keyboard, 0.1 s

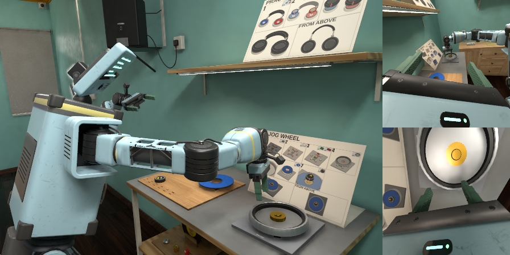R 242 436 912, 10 99 -5, -51 0 -86, 71. L -236 120 1309, 75 7 -65, -63 36 -69, 110. Base. Camera 538, -1 19 98, 100 5 0

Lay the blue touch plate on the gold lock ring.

R> a8 r2 w16 q4 l1
